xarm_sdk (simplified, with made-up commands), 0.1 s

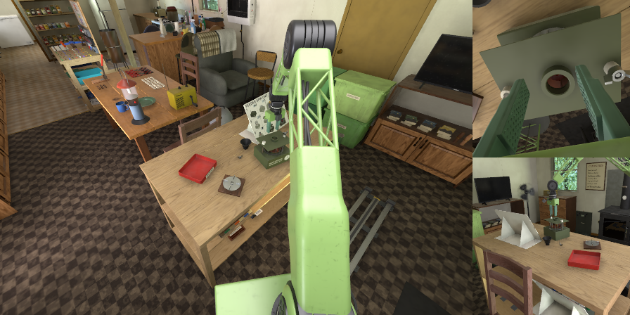R 957 -173 209, 0 0 -100, 34 -94 0, 54. Base. Head -8 43. Camera 22 183 892, 72 -10 -68, -14 -99 0
arm.set_servo_cartesian([956.7, -173.2, 208.5, -179.9, 0.1, 20.0])
arm.set_gripper_position(444)
base.move(0.0, 0.0, 0.0)
head.move(-8.0, 43.1)

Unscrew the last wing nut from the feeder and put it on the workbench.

arm.set_servo_cartesian([957.1, -221.8, 211.5, -180.1, 0.0, 20.0])
head.move(-8.1, 43.0)
